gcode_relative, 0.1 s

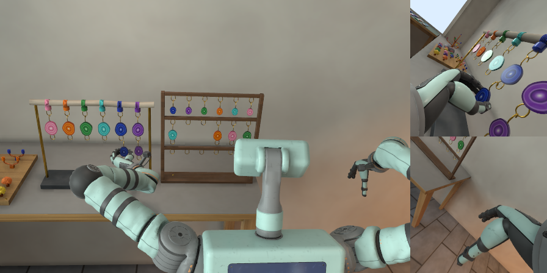R 386 -357 1024, 0 0 -100, 100 0 0, 81, tips 13 -10 103, 18 89 104, 3 90 105. L 684 418 964, 100 -1 0, -1 -100 0, 28, tips 13 -18 105, 18 -58 105, 3 -59 105. Base. Camera -585 249 1707, 88 -9 -47, -8 -100 6

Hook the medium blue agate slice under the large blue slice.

T2 G91 G1 X4.1 Y2.9 Z-0.7 A0.0 B0.0 C0.0 S13.0
